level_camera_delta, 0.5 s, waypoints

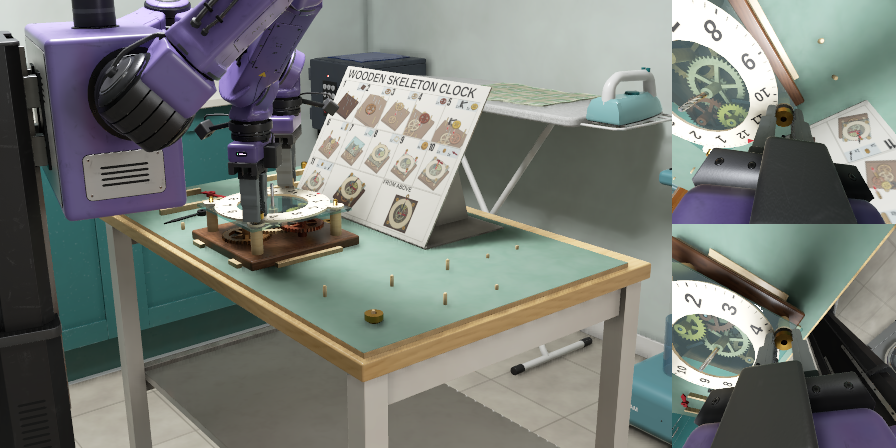R -143 402 1361, -1 100 0, -24 0 -97, 24. L -103 402 1584, 0 100 0, 13 0 99, 24. Base. Camera 501, -1 30 95, 100 2 0

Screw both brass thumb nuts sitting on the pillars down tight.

R501499500500494500515 L500500500500495500515 B500500500
